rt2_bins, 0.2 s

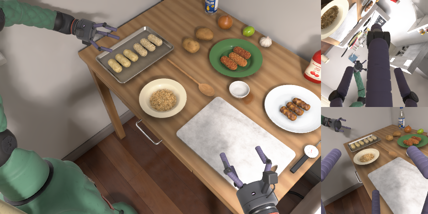R 513 -276 295, 44 89 -7, 85 -40 34, 102. L 572 389 228, 54 -81 -23, 82 43 38, 83. Camera 194 -413 1016, 32 46 -83, 75 -65 -7

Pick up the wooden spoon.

0 128 128 128 128 128 128 0 139 117 118 152 127 113 66
